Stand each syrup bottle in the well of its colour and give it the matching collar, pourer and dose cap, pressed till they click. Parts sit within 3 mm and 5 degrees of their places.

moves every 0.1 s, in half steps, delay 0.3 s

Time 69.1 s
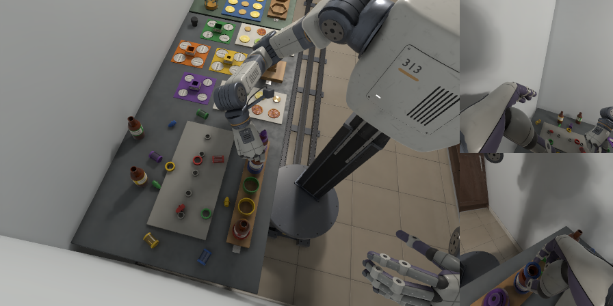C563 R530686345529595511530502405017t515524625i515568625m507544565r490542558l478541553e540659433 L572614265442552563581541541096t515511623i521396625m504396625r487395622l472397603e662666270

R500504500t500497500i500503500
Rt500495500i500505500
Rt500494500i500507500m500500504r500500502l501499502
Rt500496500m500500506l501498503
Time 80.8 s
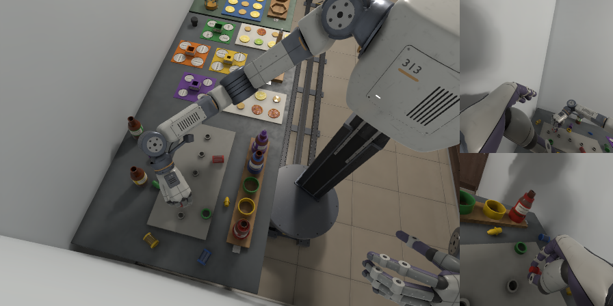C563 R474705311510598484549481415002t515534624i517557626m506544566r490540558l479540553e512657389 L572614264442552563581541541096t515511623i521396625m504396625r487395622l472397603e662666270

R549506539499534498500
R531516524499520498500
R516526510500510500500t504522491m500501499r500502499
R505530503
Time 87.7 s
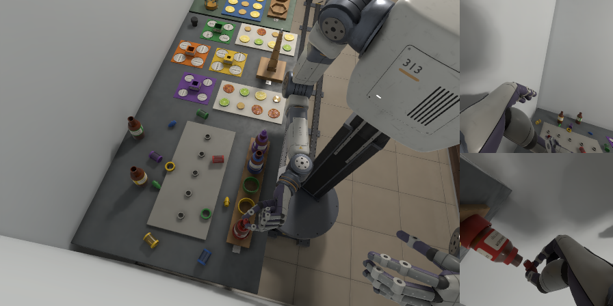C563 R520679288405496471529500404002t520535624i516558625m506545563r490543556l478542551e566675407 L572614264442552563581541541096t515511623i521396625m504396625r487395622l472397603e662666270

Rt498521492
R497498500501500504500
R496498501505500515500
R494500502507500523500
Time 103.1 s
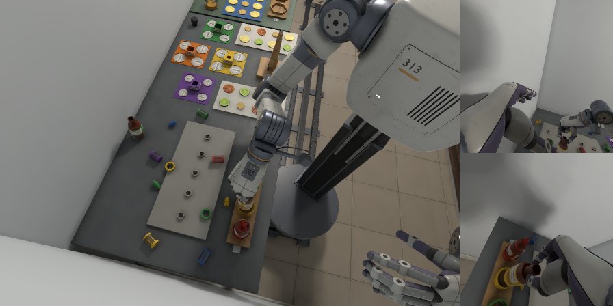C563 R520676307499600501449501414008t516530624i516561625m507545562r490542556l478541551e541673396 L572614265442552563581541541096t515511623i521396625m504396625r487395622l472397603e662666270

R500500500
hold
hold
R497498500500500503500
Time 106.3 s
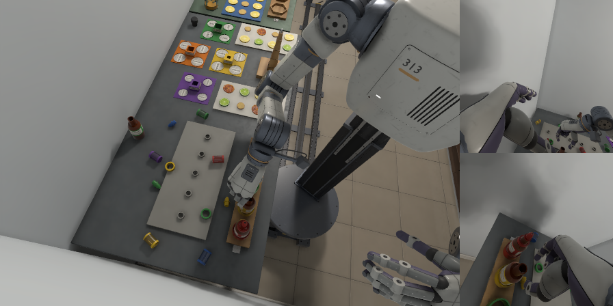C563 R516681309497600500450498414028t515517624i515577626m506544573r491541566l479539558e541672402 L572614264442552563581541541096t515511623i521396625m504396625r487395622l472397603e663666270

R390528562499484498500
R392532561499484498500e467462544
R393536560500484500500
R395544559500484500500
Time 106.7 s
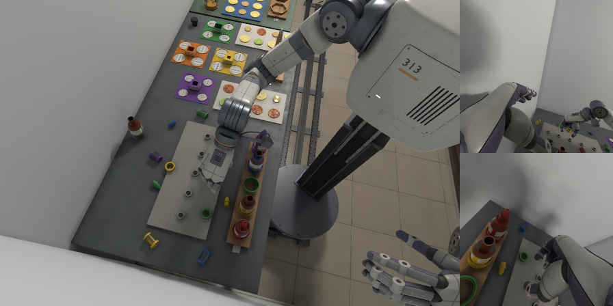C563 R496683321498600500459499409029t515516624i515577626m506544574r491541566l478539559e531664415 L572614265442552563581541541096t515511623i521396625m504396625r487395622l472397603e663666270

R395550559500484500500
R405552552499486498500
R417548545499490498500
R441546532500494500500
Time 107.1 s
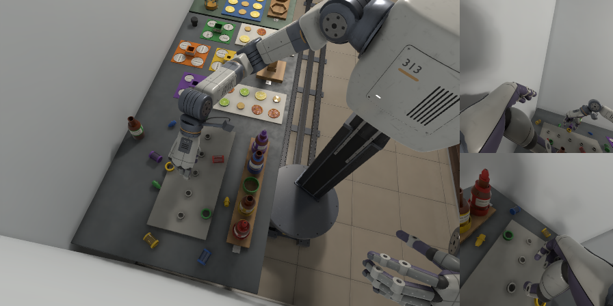C563 R474691333499600500470500405029t515516624i515577626m506544574r491541566l478539559e524656423 L572614265442552563581541541096t515511623i521396625m504396625r487395622l472397603e662666270

R464540520
R485530510
R497514503
R500504500
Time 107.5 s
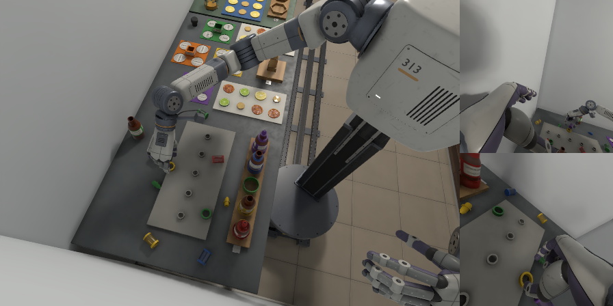C563 R457701342501600499477499403029t515516624i515577626m506544574r491541566l478539559e519653421 L572614265442552563581541541096t515511623i521396625m504396625r487395622l472397603e662666270

hold
hold
R500518500
R500534500t500505500i500495500
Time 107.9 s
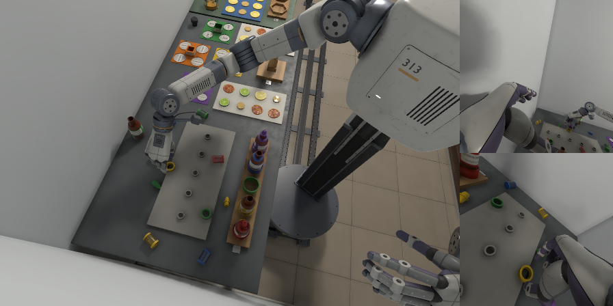C563 R455705343500600500478500403029t515516624i515577626m506544574r491541566l478539559e519654420 L572614265442552563581541541096t515511623i521396625m504396625r487395622l472397603e662666270

R502540499
R499530498t500505500i500495500
R500518500t500504500i500495500
Rt500504500i500495500
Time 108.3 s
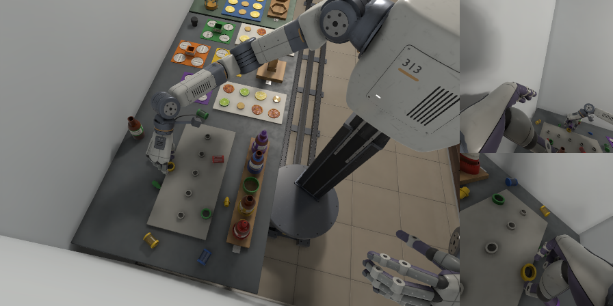C563 R455709343500600500478500403026t515518624i516575626m506544574r491541566l478539559e519655419 L572614265442552563581541541096t515511623i521396625m504396625r487395622l472397603e662666270

Ri499495500
R500500500t499504500i499494500
Rt500503500i500496499
Rt500508498i501492497m500500498r500500498l501500499
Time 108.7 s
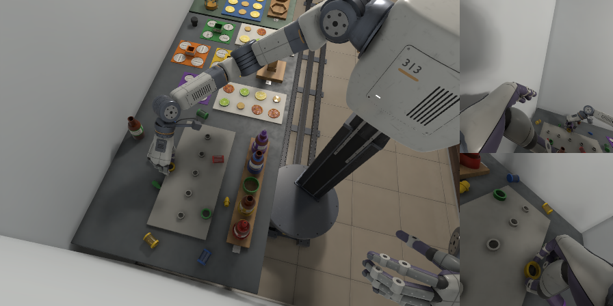C563 R455712343500600500478500403019t515523624i516570626m506544574r491541566l478539559e520656418 L572614265442552563581541541096t515511623i521396625m504396625r487395622l472397603e662666270

Rt501513497i502488496m500500497r500500497l501500497
R502488499
R506464498t501513497i501488497m500500497r499500497l500500497
R518448490m500500497r499500497e502494514
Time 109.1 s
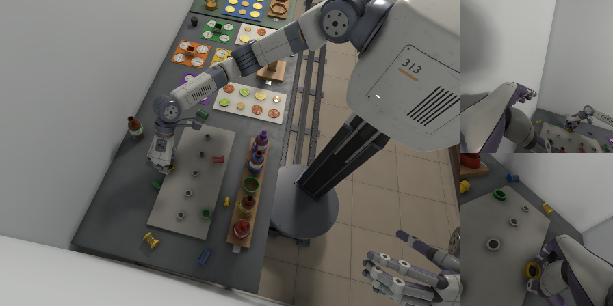C563 R455712343500600500478500403017t515524624i515568625m506544573r491541565l479539559e520656418 L572614265442552563581541541096t515511623i521396625m504396625r487395622l472397603e662666270

R536446480500502500500m500500497l500500498e510498515
R561446466502506499500i502488497m500500497r500501497l501501498e519504516
R580440455502512499500e523508515
R595438448500516500500m500500497r500501497l500501498e528516508
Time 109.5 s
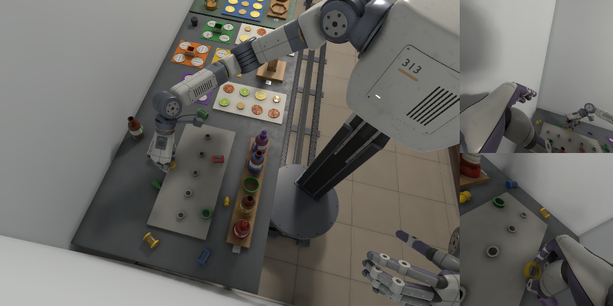C563 R457705342500600499477499403017t515524624i515567625m506544569r490540561l479540555e520655420 L572614265442552563581541541096t515511623i521396625m504396625r487395622l472397603e662666270

R601440445500516500500e529522497
R605446441499516498500m500500497r500501498l500501498e528528481
R605450441499516498500e525530468
R608454439502516499500e528536455
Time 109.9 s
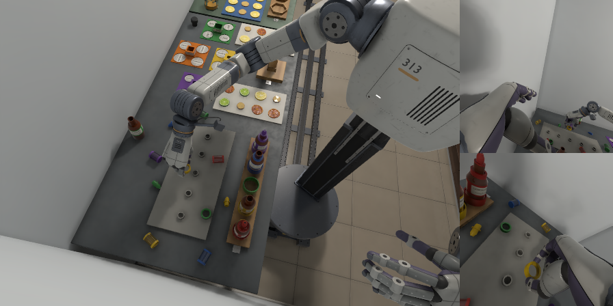C563 R474693333499600500469500405017t515524624i515568625m506544565r490541558l479541553e524656422 L572614265442552563581541541096t515511623i521396625m504396625r487395622l472397603e663666270

R607460440502514499500m500501499r500501499e526538444
R608466439500514500500e531538434
R607476440500514500500
R595484448500512500500
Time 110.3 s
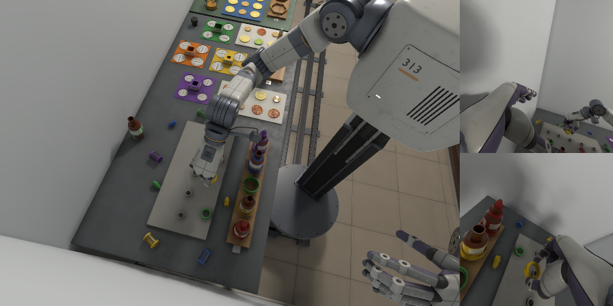C563 R495683321500600500458500409017t515524624i515568625m506544563r490542557l479542551e530663417 L572614265442552563581541541096t515511623i521396625m504396625r487395622l472397603e662666270

R577492458500508497500
R552502471
R528514484
R512518492500500500500
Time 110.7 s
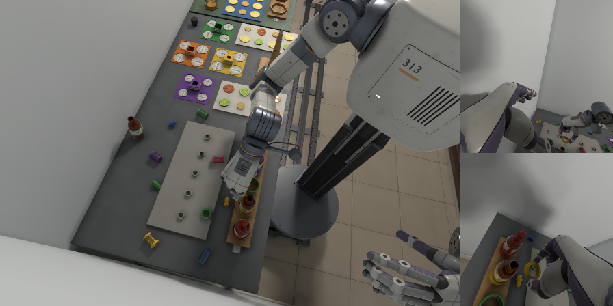C563 R516678310499600500450499413017t515524624i515568625m506545562r490543556l479542551e537670404 L572614265442552563581541541096t515511623i521396625m504396625r487395622l472397603e662666270

R504512499
hold
hold
hold
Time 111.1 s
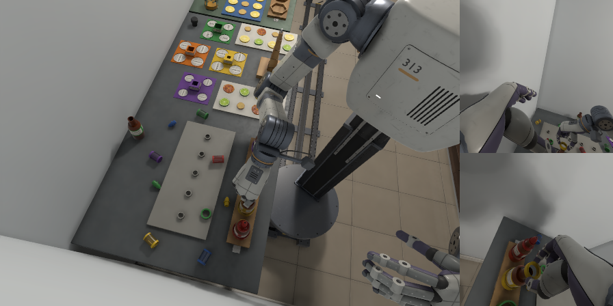C563 R522680307500600500449500414017t515524624i515568625m506545562r490543556l479542551e541672399 L572614265442552563581541541096t515511623i521396625m504396625r487395622l472397603e662666270

R499504498503500497500
R499508498505500493500
R499512498
R499514498
R500510500
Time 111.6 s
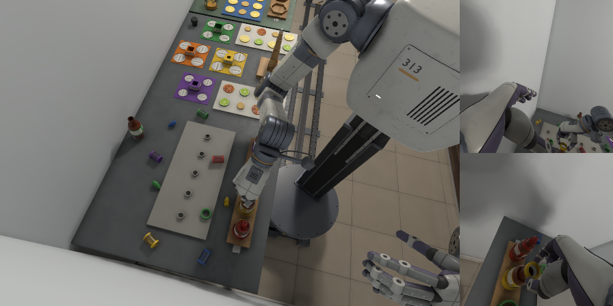C563 R522681307501600500449501414017t515524624i515568625m506545562r490543556l479542551e541672399 L572614265442552563581541541096t515511623i521396625m504396625r487395622l472397603e662666270

hold
hold
hold
R500514500
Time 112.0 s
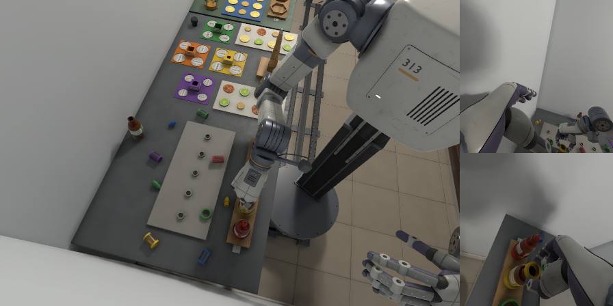C563 R522683307503600502449503414017t515524624i515568625m506545562r490543556l479542551e542672399 L572614265442552563581541541096t515511623i521396625m504396625r487395622l472397603e662666270

R500526500
R500532500
R500526500t500510498i501491498
R500518500t500503499i500497499
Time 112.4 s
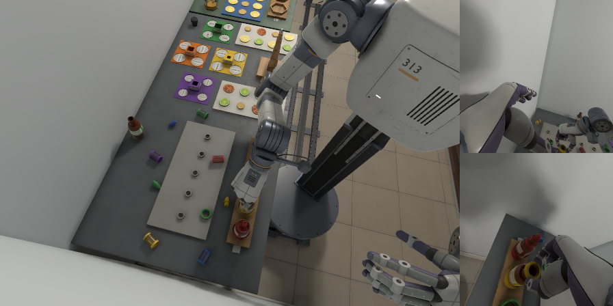C563 R522685307503600502449503414017t515524624i515568625m506545562r490543556l479542551e542672400 L572614265442552563581541541096t515511623i521396625m504396625r487395622l472397603e662666270

R500510500t500499500i500501500
Rt500497500i500503500
R500502500t500495500i500505500
Rt500494500i500507500m500499505r500499502l500499501
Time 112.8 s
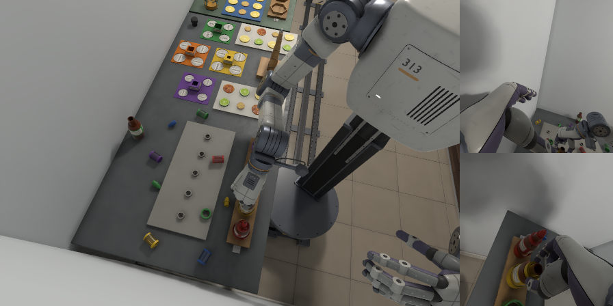C563 R522690307503600502449503414018t515524624i515568625m506545562r490543556l479542551e543673402 L572614265442552563581541541096t515511623i521396625m504396625r487395622l472397603e662666270

Rt500496500m500498507r500498506l501498505
Rm500499508r500500505l500499504
R498486501m500500506r500499503l500499503
R497462503501500502500m500500504r500500502l500500502
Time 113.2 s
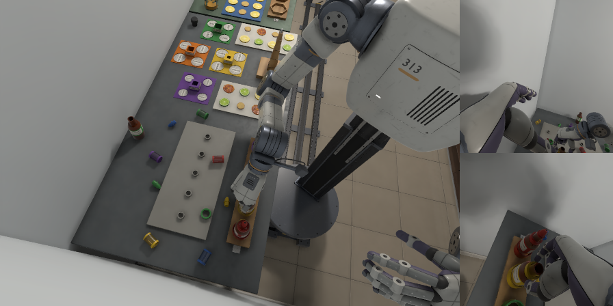C563 R522690307503600502449503414026t515518624i515575625m506544565r490542557l478541552e544673402 L572614265442552563581541541096t515511623i521396625m504396625r487395622l472397603e662666270

R489450509502502506500m500500503
R479460518506504510500r500500502l500500502
R462476535511506519500r500500502
R442484555515510530500l500500502
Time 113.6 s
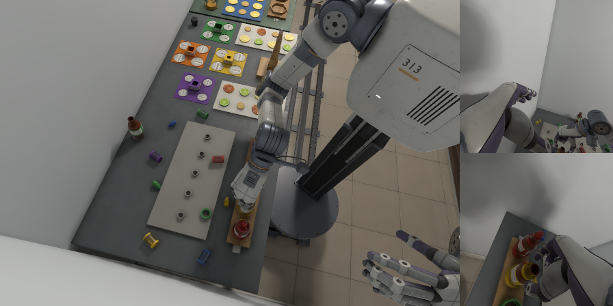C563 R521685307502600502449503414028t515517624i515576625m506543573r490541562l478540556e543672401 L572614265442552563581541541096t515511623i521396625m504396625r487395622l472397603e662666270

R428490572518512537500r500500502
R423492576520512538500
R429494571519510534500r500499501l501499501
R443494554512508524500
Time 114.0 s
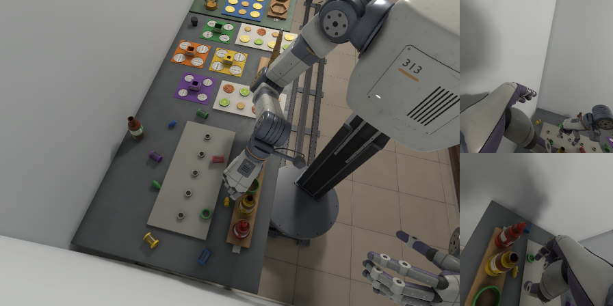C563 R511680316487599510444501417028t515517624i515577625m506543574r490541564l478540558e538670403 L572614264442552563581541541096t515511623i521396625m504396625r487395622l472397603e662666270

R465496533
R485498513503502503500
hold
hold
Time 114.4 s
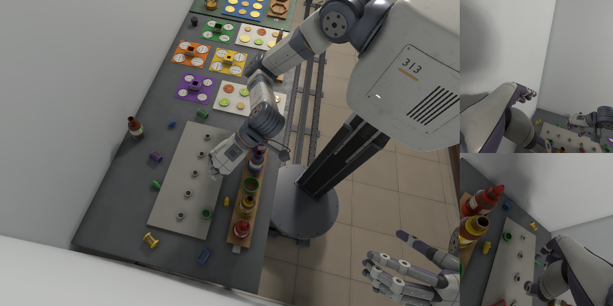C563 R497679329468592522439497421028t515517624i515577625m506543574r490540566l479539560e533665413 L572614265442552563581541541096t515511623i521396625m504396625r487395622l472397603e663666270

R500500500
hold
R502500499
R505500490497500500500e489496496
R512500480495502497500e478492493
R516502470493504495500e467488486
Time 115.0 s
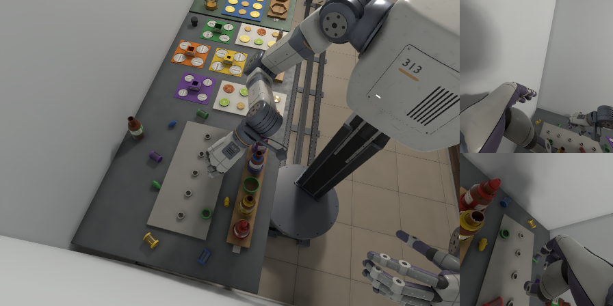C563 R496678330468592522439498421028t515517624i515577625m506543574r490540566l479539560e532664415 L572614265442552563581541541096t515511623i521396625m504396625r487395622l472397603e662666270

R523504465490506495500e459484480
R526504462489508493500e449478478
R525506465489512493500e442470476
R522510471491516492500e439464475
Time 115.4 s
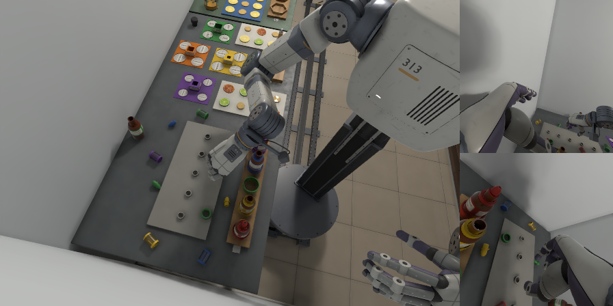C563 R499679326470593520437496422028t515517624i515577625m506543574r490540566l479539560e528663413 L572614265442552563581541541096t515511623i521396625m504396625r487395622l472397603e662666270

R519516479492518494500e437458475
R511518488492522497500e436452478
R503520500493526498500e438446480
R492520512493530501500e440442483
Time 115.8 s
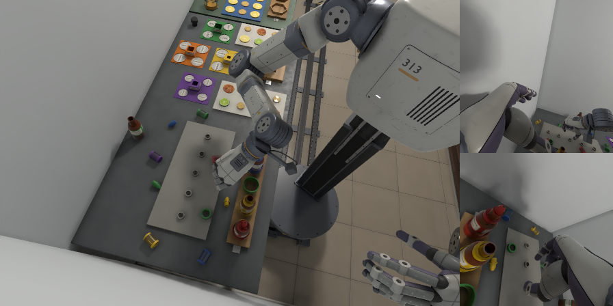C563 R504680319475596515431494428028t515517624i515577625m506543574r490540566l479539560e517658408 L572614265442552563581541541096t515511623i521396625m504396625r487395622l472397603e662666270

R480522523494532505500e444440487
R471520530494534508500e451440492
R464516538494534508500e459442495
R460514542492534509500e466446500
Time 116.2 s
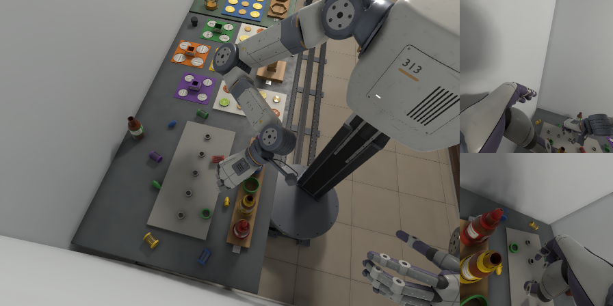C563 R505684318479597514420491441028t515517624i515577625m506543574r490540566l479539560e505647404 L572614265442552563581541541096t515511623i521396625m504396625r487395622l472397603e662666270

R460510542493530511500e472452501
R463506540493526511500e479460503
R467504536495522510500e484466503
R475502526497516508500e489476502
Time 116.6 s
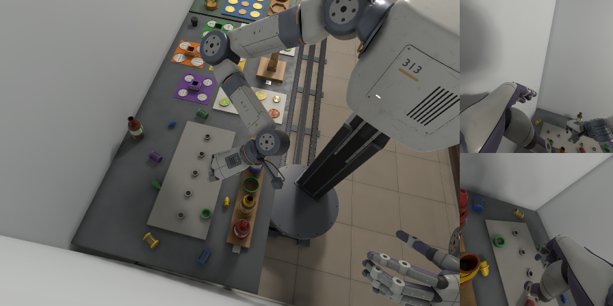C563 R498688326476596515409484462028t515517624i515577625m506543574r490540566l479539560e496635403 L572614265442552563581541541096t515511623i521396625m504396625r487395622l472397603e662666270

R485500516498510504500e493486501
Re497494500
R498500501500502500500
hold
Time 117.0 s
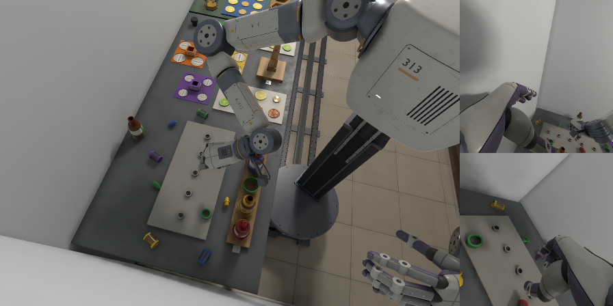C563 R491689333472595515406476478028t515517624i515577625m506543574r490540566l479539560e493628404 L572614265442552563581541541096t515511623i521396625m504396625r487395622l472397603e663666270

hold
hold
R516516481489504493500t500505500i500496500
R533532461477510485500
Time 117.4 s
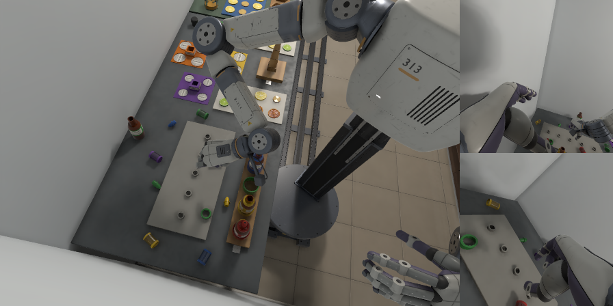C563 R490689334472595515405475480028t515517624i515577625m506543574r490540566l479539560e492627404 L572614265442552563581541541096t515511623i521396625m504396625r487395622l472397603e663666270

R545546445462518477500i500496500
R550550441454522471500t500504500i500496500
R548548446454522471500i500496500e518534493
R540542455459518477500t500504500i500496500
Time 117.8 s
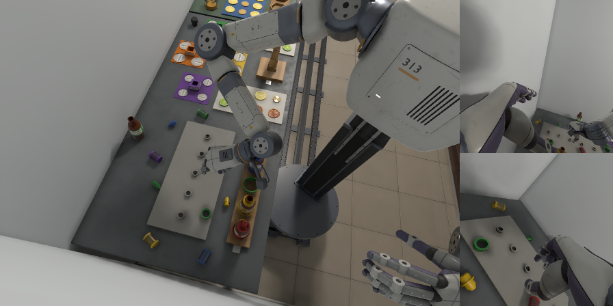C563 R495693328479597506403480487023t515521624i515574625m506543574r490540566l479539560e493630402 L572614265442552563581541541096t515511623i521396625m504396625r487395622l472397603e663666270

R527540467471512485500
R514536480485506492500t501507499i501493499m500500498r500500498l500501498
R507524489t500501500i500498500m500500501r499500500l500501500
R503510497499500498500t500505499i500494499m500500499r500500499l500500499
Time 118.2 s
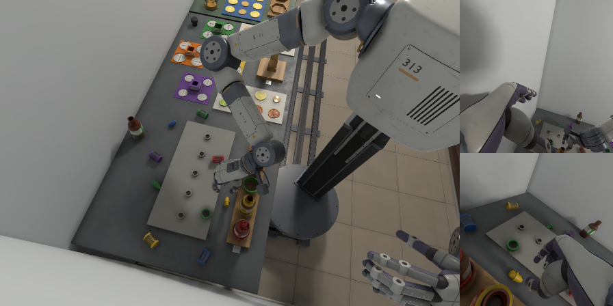C563 R505703317496598478400497504017t515525624i515569625m506543574r490540566l479539560e497638400 L572614265442552563581541541096t515511623i521396625m504396625r487395622l472397603e662666270

Rt499497501i499502501m500500501r500500501l500499501
Rt500497501
Rl500500501
Rt500499500i500501500
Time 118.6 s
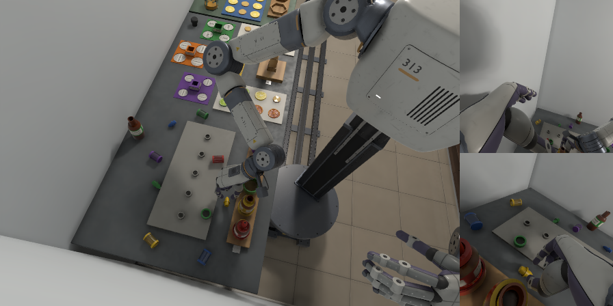C563 R506707315498597475400500506010t515529624i515565625m506543573r490540565l479539559e499641399 L572614265442552563581541541096t515511623i521396625m504396625r487395622l472397603e662666270

R499502498
R499516496
R498530494t500506500i500494500
R499536496498498501500
R500528497t500506500i500494500
